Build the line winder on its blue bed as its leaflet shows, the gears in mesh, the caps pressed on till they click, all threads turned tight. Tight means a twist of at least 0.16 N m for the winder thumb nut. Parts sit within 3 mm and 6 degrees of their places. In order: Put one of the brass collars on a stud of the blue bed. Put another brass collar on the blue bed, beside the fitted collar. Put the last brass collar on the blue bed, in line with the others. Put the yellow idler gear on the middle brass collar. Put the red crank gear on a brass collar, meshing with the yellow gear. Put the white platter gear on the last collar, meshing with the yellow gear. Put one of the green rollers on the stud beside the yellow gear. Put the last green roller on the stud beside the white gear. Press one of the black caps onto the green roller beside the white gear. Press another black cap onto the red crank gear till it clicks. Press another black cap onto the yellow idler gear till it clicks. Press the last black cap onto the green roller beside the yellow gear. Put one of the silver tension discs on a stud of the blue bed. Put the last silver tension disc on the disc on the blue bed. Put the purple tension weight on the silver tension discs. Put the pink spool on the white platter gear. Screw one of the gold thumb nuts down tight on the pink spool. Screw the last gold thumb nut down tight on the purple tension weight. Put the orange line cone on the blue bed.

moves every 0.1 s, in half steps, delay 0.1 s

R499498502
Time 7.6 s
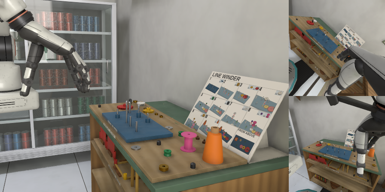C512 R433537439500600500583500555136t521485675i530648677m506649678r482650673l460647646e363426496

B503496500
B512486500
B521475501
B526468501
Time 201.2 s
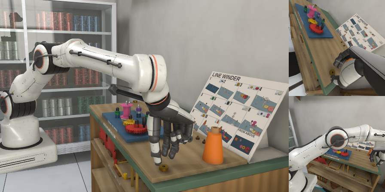C512 R515584429500600500555500583038t522537677i534597678m509596678r486557594l470555585e423517466

R498518499
R498526499
R498526499
R499524502
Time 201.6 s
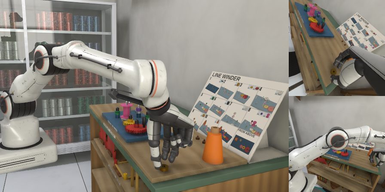C512 R515589429500600500555500583038t522537677i534597678m509596678r486557594l470555585e424518466

R499516502
R499506502
hold
hold
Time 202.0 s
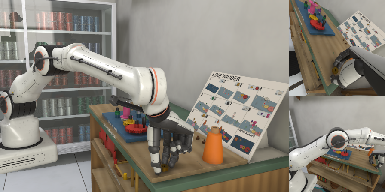C512 R515592429500600500555500583038t522537676i534597678m509596678r486557594l470555585e424518466

Rt500505500i500495500m500495500
Rt500510500i500489500m500490500
Rt500504500i500499500m500499500r500500499l500500499
Rt500508498i500498499m500498499r500501496l500500497
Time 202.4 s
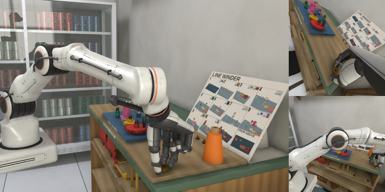C512 R515592429500600500555500583026t522542677i534589678m509590678r486557594l470555585e424518466

Rt500511497i499496498m500496498r500500496l501500496
Ri499494499r500500496l501501496
Rr500500496l501501496
Rr500500496l501501496
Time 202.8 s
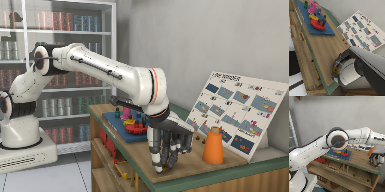C512 R515592429500600500555500583022t522546676i533589677m509589677r486557588l470556580e424518466

R499492504r500501496l501501497
R498476506r500501496l500501497
R493460519r500501496l500501497
R485450537500498500500
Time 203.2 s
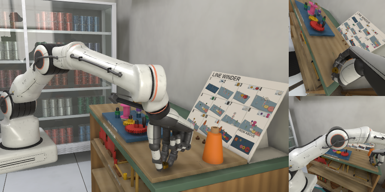C512 R515588430500600500555500583022t521546676i533589678m509589677r486558583l470558575e423516467

R478448560t501508498r499501497l500501497
R473446578500498500500
R470446591r499502498l500501498
R468450597501496503500
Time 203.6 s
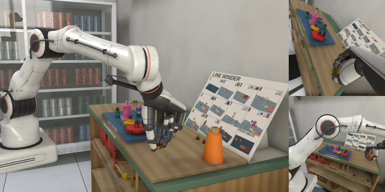C512 R509577446501600500554500584021t521546676i533589678m509589677r486559580l469559572e414501478

R465456598
R464458600502496501500m500496499r500502499
R466458601
R466460603502498501500
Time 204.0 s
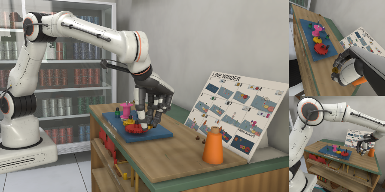C512 R502568467501600499552500585021t522546676i533589678m509589677r486561579l469559572e403489492

R467466599501496503500
R466466603
R464468602502496501500
R463470604
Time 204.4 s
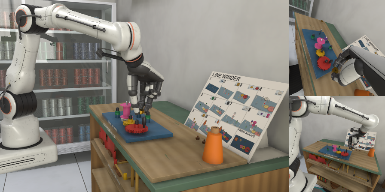C512 R495561489500600499550501587021t522546676i533589678m509589677r486561579l469559572e391482503

R466474603502498501500
R466476603502496501500
R466480603
R466486601
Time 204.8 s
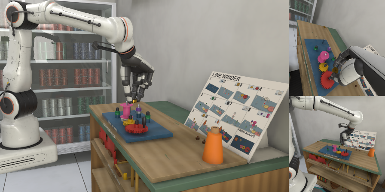C512 R488557508500600499548501588021t522546676i533589678m509589677r486561579l469559572e381479510

R468492591504498501500
R473500578504496501500
R481510559
R488520536
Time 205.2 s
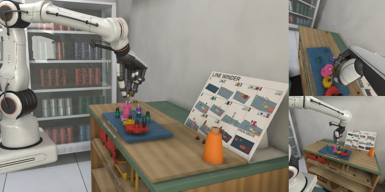C512 R482556527500600499547501588021t522546676i533589678m509589677r486561579l469559572e371478514

R493518519503500499500
R498508506
hold
hold
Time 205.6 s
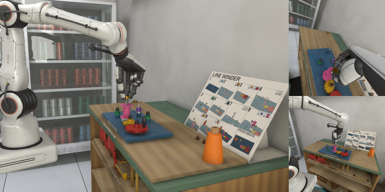C512 R480559531500600500547500589021t522546676i533589678m509589677r486561579l469559572e369478515

hold
hold
hold
R500500500
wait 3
R499502497
R499506497
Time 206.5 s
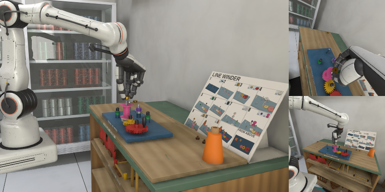C512 R481559531500600500547500589021t522546676i533589678m509589677r486561579l469559572e369478515

R498510499
R500510500
R500510500
R500510500
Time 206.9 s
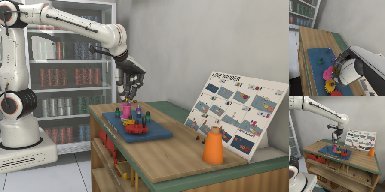C512 R481561530500600500547500588021t522546676i533589678m509589677r486561579l469559572e370478514

R498512499
R498512499
hold
R500502500
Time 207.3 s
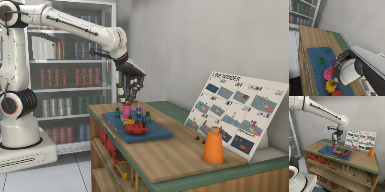C512 R481564530500600500547500589021t522546676i533589678m509589677r486561579l469559572e370478514

hold
hold
R498500499498528499500
R497502501498554499500
R497500501500564500500
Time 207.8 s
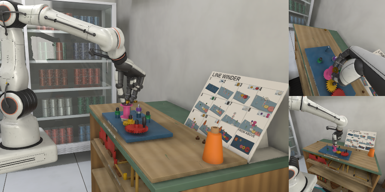C512 R481564531500600500563500578021t521546676i533589678m509589677r486561579l469559572e364478515

R500500500501562498500
R500500500499540497500
R499500502499516497500
hold
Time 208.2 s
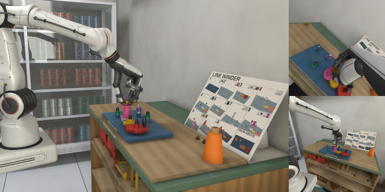C512 R480564531500600501583500555021t521546676i533589678m509589677r486561579l469559572e355479516

R500500500
Rt502506499i500497499m500497499
Rt501502500i500499500m500499500
R501500498t500499500i500501500m500501500
R511502489i500502500
R525504480t500498500i500502500m500502500
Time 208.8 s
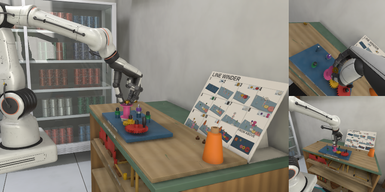C512 R481564530500600500583500555024t522545676i534590678m509590678r486561579l469559572e356479516

R543502483t500498500i500502500m500503500
R557502493t500495500i500505500m500506500r500499501l500499501
R558500517t500494500i500505500m500505500r500498506l501498505
R548500536t500495500m500504500r500498505l502496506
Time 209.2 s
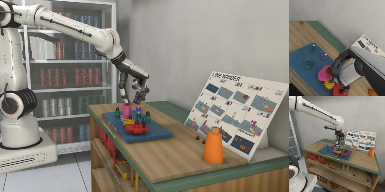C512 R491565528499600500583500555033t521540676i534594678m509594677r486560580l469559572e368478515

R528498533i500502500r500498509l501498507
Rr500500506
Rr500501505l500500503
Rt500499500r500500503l501500502
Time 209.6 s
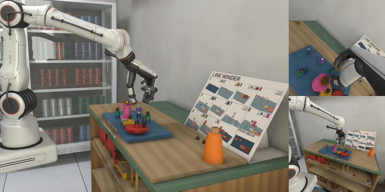C512 R496565533499600500583500555039t521537676i534597678m509597677r486558590l469556580e371478515

R496498500l501500502
R479498494r500499502l500500503
R458498486r500499502
R449498488
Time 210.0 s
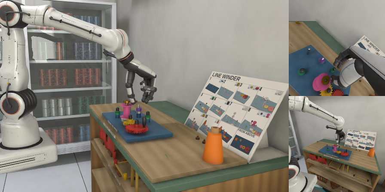C512 R494565533500600500583500555040t521536676i534597678m509597677r486558592l470556583e369478515

R451500500t502498501
R460500519499500502500
R471500534t507499501
R492500542t508503500l501500500
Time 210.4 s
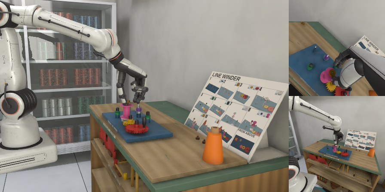C512 R484565533501600500583499556045t517531677i534597678m509597677r486557594l469556584e357479515

R511498543t507506499
R538498541t504509499
R557500529t500509499
R557500486t498507499
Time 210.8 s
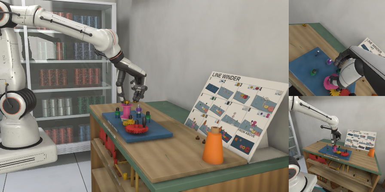C512 R488565541500600500583500555040t526535677i534597678m509597677r486557594l470556584e364478515

R543500442t497500500
R504498437t497498500
R465500463t497497500
R449498488
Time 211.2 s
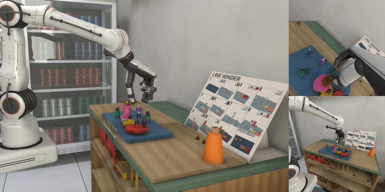C512 R493565532500600500583500556038t522538676i534597678m509597677r486557594l470556584e366478515

R452500502
R460500519t505496501
R471500534t507499501
R490500541t509502500
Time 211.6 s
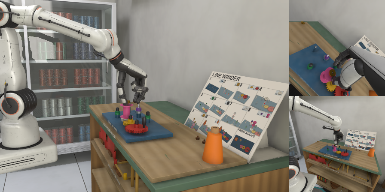C512 R484565533501600500583499556045t517531677i534597678m509597677r486557594l470556584e358479515

R510500545t507506500
R538500541t504508499
R559500530t500509499
R559500487t497507499
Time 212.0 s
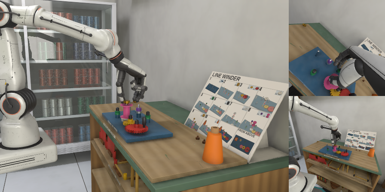C512 R488565541500600500583500555041t527535677i534597678m509597677r486557594l470556584e364478515

R540500443t497502500
R500498440t497498500
R465498463
R451498487
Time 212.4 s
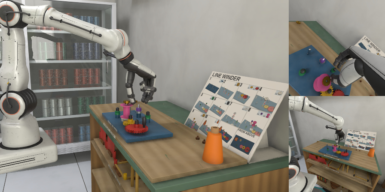C512 R493565532500600500583500556038t522538676i534597678m509597677r486557594l470556584e366478515

R452500500
R460502519t504496501
R471500536t506498501
R489500543t508501500
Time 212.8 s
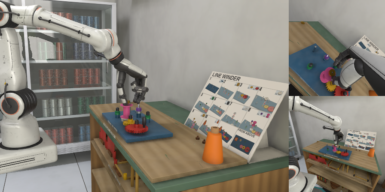C512 R485565531501600500583499556043t516533676i534597678m509597677r486557594l470556584e359479515

R510500545t507506499
R538500541t504508499
R557498529t501510499
R557500486t498506499
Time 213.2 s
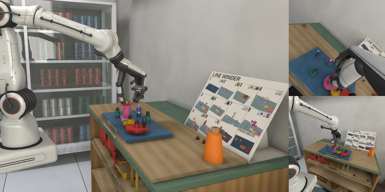C512 R488565541500600500583500555042t526534677i534597678m509597677r486557594l470556584e365478515

R540500443t497502500
R502498441t497499500
R467498463t497498500
R451500489
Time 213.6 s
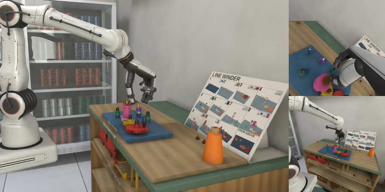C512 R493565532500600501583500556038t522538676i534597678m509597677r486557594l470556584e366478515

R450500502
R460500519t504496501
R471500534t507498501
R489500543t508501500
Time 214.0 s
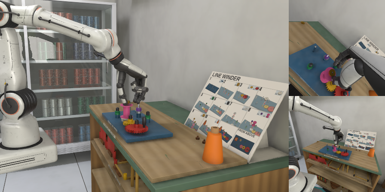C512 R484565532501600500583499556044t516531677i534597678m509597677r486557594l470556584e358479515

R510500545t507506500
R537500543t504508499
R558500532t501510499
R557500486t498508499
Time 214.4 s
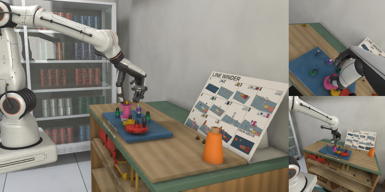C512 R488565541500600500583500555042t526534677i534597678m509597677r486557594l470556584e365478515

R544500444t497502500
R523498449t497498500
R508498480t497497500
hold
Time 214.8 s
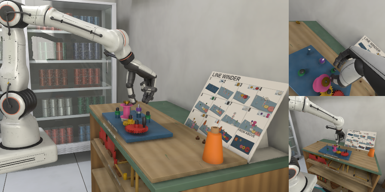C512 R496565533500600500583500556038t523538676i534597678m509597677r486557594l470556584e370478515

hold
R475500492
R454498486
R448498490
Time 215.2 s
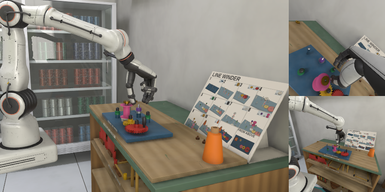C512 R493565532500600500583500555039t521537676i534597678m509597677r486557594l470556584e366478515

R454500501
R462500519t505497501
R473500535t508499501
R492500542t509503500
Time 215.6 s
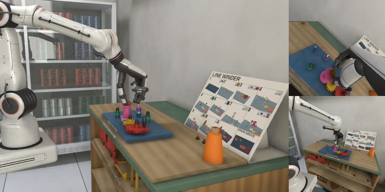C512 R485565532501600500583499556044t515532677i534597678m509597677r486557594l470556584e359479515

R512500546t508507499
R540500540t504510499
R559500526t500510499
R557500482t497506499
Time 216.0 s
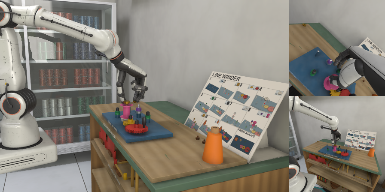C512 R488565541500600499583500555040t526536677i534597678m509597677r486557594l470556584e365478515

R539498440t496500500
R498498439t496497500
R463500464
R451498489
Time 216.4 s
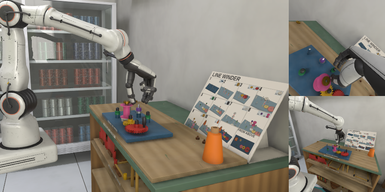C512 R493565532500600501583500556038t521538676i534597678m509597677r486557594l470556584e366478515

R454500503
R461500521t505497501
R473500535t507499501
R491500544t509502500
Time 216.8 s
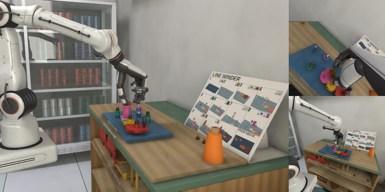C512 R484565533501600500583499556045t516530677i534597678m509597677r486557594l470556584e358479515

R512500546t508507499
R540500540t504510499
R559500526t500510499
R557500482t497506499
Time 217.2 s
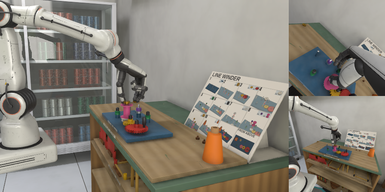C512 R488565541500600500583500555040t526536677i534597678m509597677r486557594l470556584e365478515

R539498440t497501500
R500498442t497498500
R463500468t498497500
R448500490
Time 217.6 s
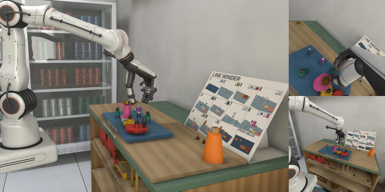C512 R493565532500600501583500556038t522538676i534597678m509597677r486557594l470556584e366478515

R452500502
R461500521t505496501
R473500536t507498501
R491500544t509502501
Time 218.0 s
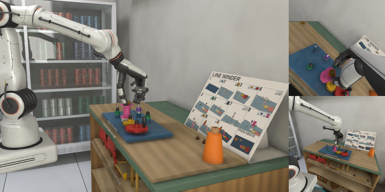C512 R484565533501600500583499556046t516530677i534597678m509597677r486557594l470556584e358479515

R512500546t508507500
R540500540t504510499
R559500526t501511498
R557500482t498507499
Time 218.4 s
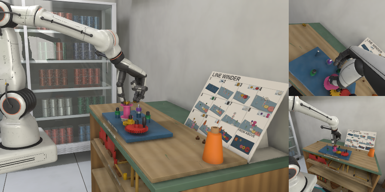C512 R488565541500600500583500555041t526535677i534597678m509597677r486557594l470556584e365478515

R538500442t497501500
R500500442t496498500
R462500465t497497500
R449500488t498496500
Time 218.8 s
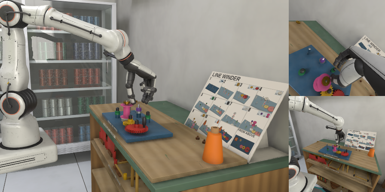C512 R493565532500600501583500556037t522539676i534597678m509597677r486557594l470556584e366478515

R452500502t500495501
R461500521t504495501
R473500536t506498501
R494502543t508501500
